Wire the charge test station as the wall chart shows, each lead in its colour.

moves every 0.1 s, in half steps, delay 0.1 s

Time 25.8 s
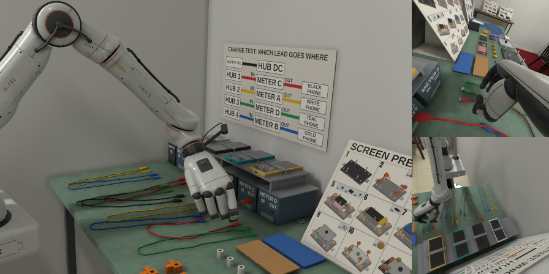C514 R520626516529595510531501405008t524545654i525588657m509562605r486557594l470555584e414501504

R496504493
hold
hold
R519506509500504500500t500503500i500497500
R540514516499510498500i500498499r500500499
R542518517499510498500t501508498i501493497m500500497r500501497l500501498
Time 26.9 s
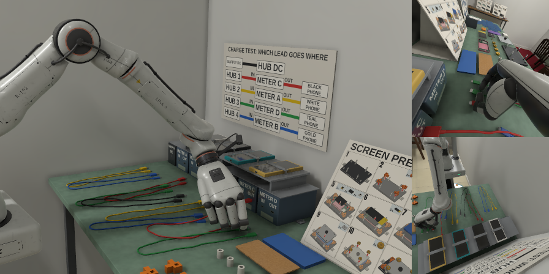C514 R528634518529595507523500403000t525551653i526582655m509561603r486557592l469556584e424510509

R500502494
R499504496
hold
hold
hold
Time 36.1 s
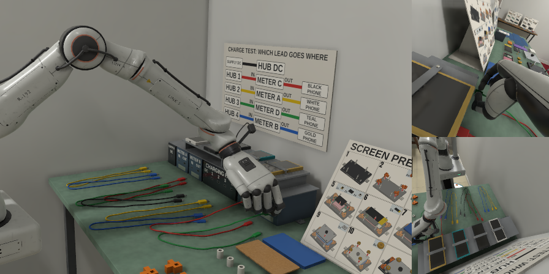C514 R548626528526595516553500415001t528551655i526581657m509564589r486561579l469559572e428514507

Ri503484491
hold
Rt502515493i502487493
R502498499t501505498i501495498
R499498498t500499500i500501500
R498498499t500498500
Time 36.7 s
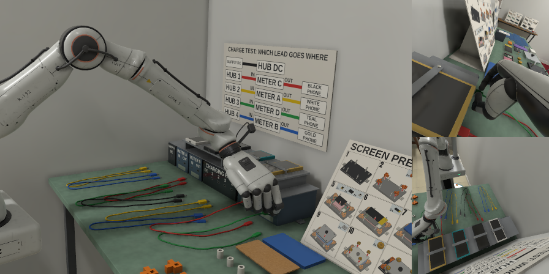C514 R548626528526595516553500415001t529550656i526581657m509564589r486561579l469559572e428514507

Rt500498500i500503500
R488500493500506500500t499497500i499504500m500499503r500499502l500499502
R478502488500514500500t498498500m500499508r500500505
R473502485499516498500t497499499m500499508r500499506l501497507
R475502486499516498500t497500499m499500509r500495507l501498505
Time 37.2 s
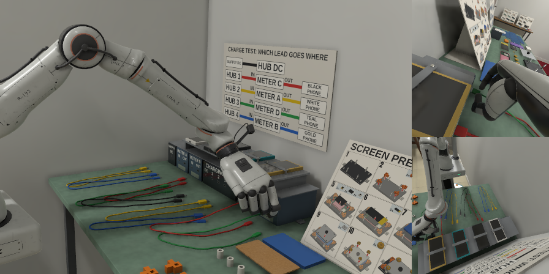C514 R545627526527595515548500412006t527547655i525585657m509563594r486561583l469558574e427513508

Rm499501505r500496506l501497505
R495498497m500500503r500498506l501498504
Rm500500503r500501505
Ri500499499m500500503r500500503l501500503
Rm500500503r500500502
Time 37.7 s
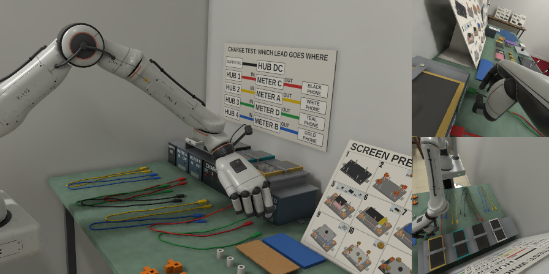C514 R543627525529595513543499410006t525548654i525586657m509563601r486557592l470554582e426512508

R498500501501502502500m500500503l500501502
R497500503t499503500i500497500m500499503
R497500503t500505500i501495500
hold
Rt500503500i501495500
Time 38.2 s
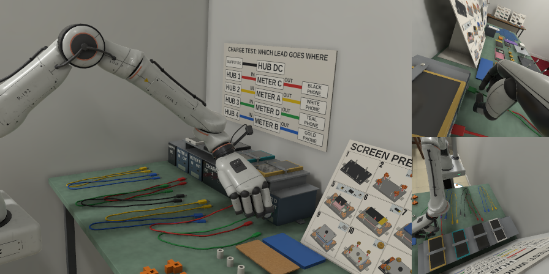C514 R542627525528595513542500409000t524551654i526583657m509562605r486557594l470555584e426513508

Rt500503500i500495500
Ri500495500
Rt500503500i500495500
Rt500504500
Rt500504500
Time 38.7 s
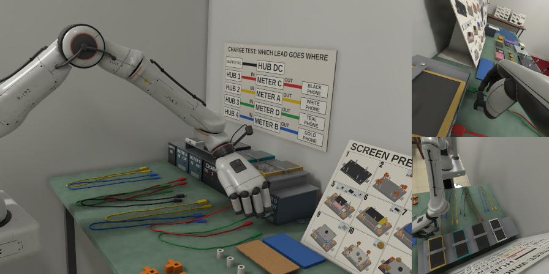C514 R542628525528595513542500409000t525555655i526576657m509562605r486557594l470555584e426513508

R502498501t500504500
R507498504t500503498i501494497m500500499r500500499l500501499
R509496504t502510494i503487493m500500496r500500496l501501497
R511494503502500499500t503516490i504481488m500499495l501501496
R514492504t503518490m500500495r500500496l501501496
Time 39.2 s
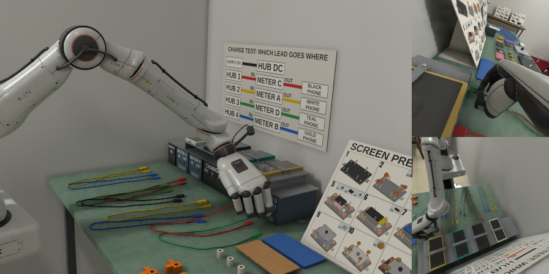C514 R543628525527595513542500409000t525558654i528574657m509562603r486557591l470556582e427514509

R517492508i502482488m500500495r500500496l501501496
R517492510m500500496r500500496
R515496508m500500496r500501496l500501497
Ri503481488m500500496r499501496l500501497
Rm500500496r499501496l500501497
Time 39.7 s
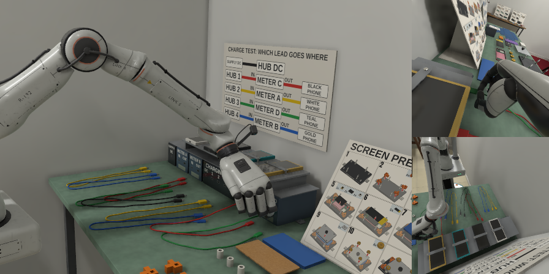C514 R545627526527595513541501409000t524558655i527574657m509561595r486558585l470558576e428515509

Rm500500496r499501496l500501497
Rm500501497l500501497
Rr500501498
R505496503t502511493i502488492m500500502r500500502l501499502
R499498498t501499498i500501497m500497506r500500506l502497504
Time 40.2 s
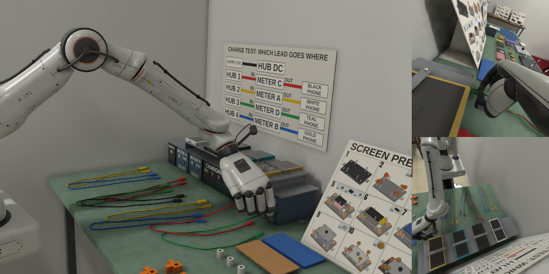C514 R545627526528595513541501409000t524558655i527574657m509562591r486558581l469559573e428515509

R498498499t501491500i499510499m500500508r500499512l501497510
Rt501489501i499511500m500500507
R494496500498500501500i498510501m500500505l500499506
R489496499498498499500t501494501i499503500m500500503r500500502
Rt500499500m500500503r500500501l500500502
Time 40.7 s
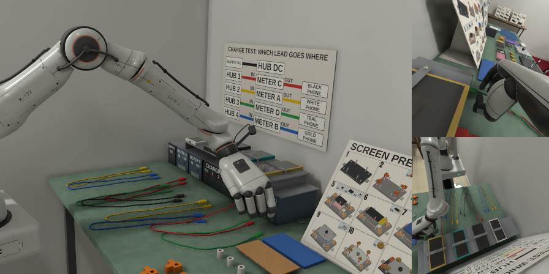C514 R544627526528595513542500409005t524547655i525586656m509561601r486557593l470555583e428514509

Ri500499500m499500503
Rt500501500m499500503
Rt500501500m500501503
R495494504
R479478520500498500500
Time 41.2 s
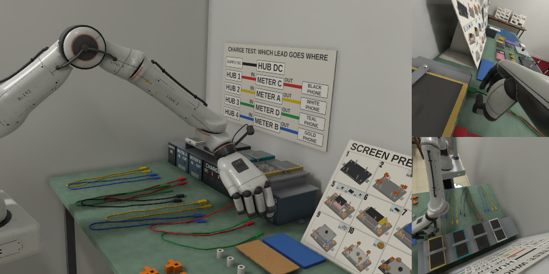C514 R544627525528595513543500410005t525547655i525586657m509561605r486557594l470556585e427513508

R459462540500496500500
R441464558500494500500
R433482566501494502500
R431494573501494502500
R429498574
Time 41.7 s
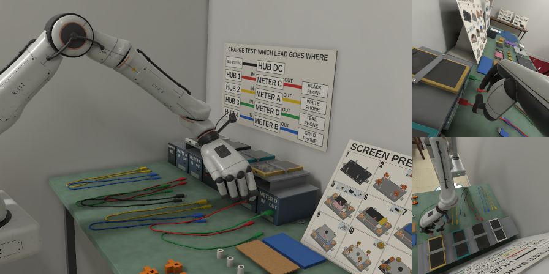C514 R529621541528595514547500412005t525548655i525586657m509561605r486557594l470556585e417506513

R427500574500496500500
R429498574501494502500
R429500574501494502500
R427500574501494502500
R427500574501494502500
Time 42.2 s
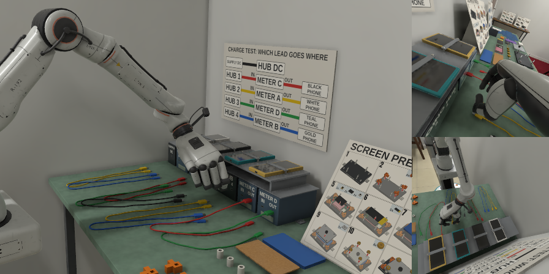C514 R511621560527595515550499414005t525548655i525586657m509561605r486557594l470556585e410504518

R429498574502494501500
R429498574502494501500
R431498571501494502500
R429500574501494502500
R431502573501494502500
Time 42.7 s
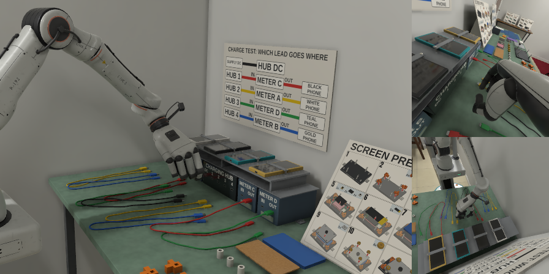C514 R492621581527595516555499416005t525548655i525586657m509561605r486557594l470556585e401503526

R437510565502494501500
R443518557502494501500
R456528543
R469530531501496502500
R486520516
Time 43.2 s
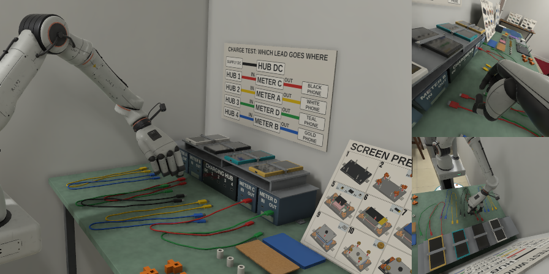C514 R476626597526595517558499419005t525548655i525586656m509561605r486557594l470556585e396507534

R495504504
R499498496502500501500
hold
R504500499
R519508509
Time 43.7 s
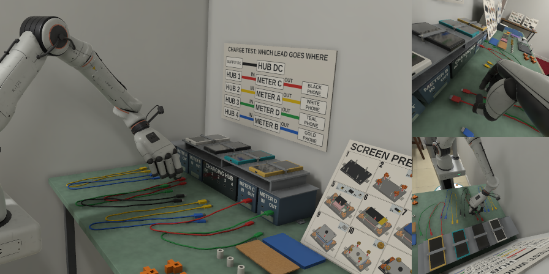C514 R475628598525595518559500419005t525548655i525586656m509561605r486557594l470556585e396508536

R532518518
R532524518
R523522514502498499500
R512520507
R504516501502500499500
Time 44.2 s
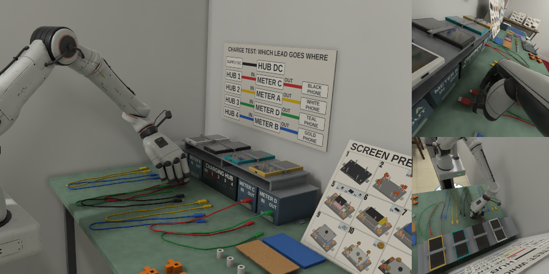C514 R482633603524595518559500419005t525548655i525586656m509561605r486557594l470556585e400515540

hold
hold
hold
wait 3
R501498496
hold
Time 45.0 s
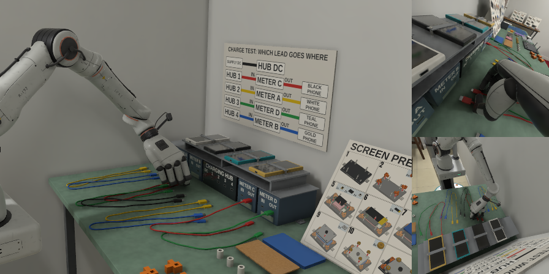C514 R482635603524595519559501419005t525548655i525586656m509561605r486557594l470556585e401516541

hold
hold
Rt500504500i501495500
hold
Rt500504500i501495500
Rt500503500i500495500
